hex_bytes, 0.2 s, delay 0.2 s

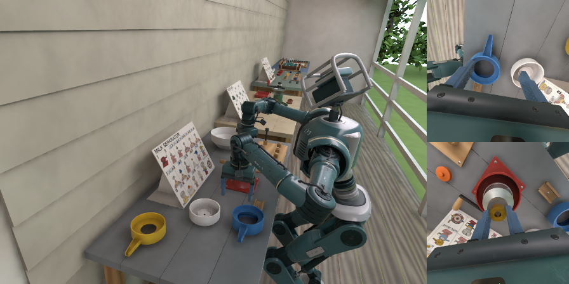R 183 570 1244, 0 100 1, 54 1 -84, 31. L 109 574 844, 0 100 0, -94 0 33, 89. Base. Camera 1497, 2 40 92, 100 -4 0

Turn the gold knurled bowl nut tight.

800800800801809CE9CA080080080080080080030B800800800
